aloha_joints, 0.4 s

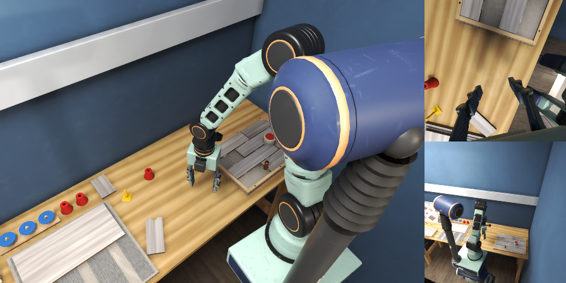R joints 7 22 21 133 -17 28 -102, 369 65 105, 0 -1 -100, -77 -64 0, 72. Torso joints 402. Base. Camera -151 418 975, 56 -41 -72, -56 -83 4
[0.130, 0.376, 0.362, 2.321, -0.303, 0.486, -1.784, 0.52, 0.402, 0.000, 0.000, 0.000]

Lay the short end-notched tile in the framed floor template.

[-0.075, 0.420, 0.444, 2.264, -0.350, 0.520, -1.693, 0.52, 0.402, 0.000, 0.000, 0.000]
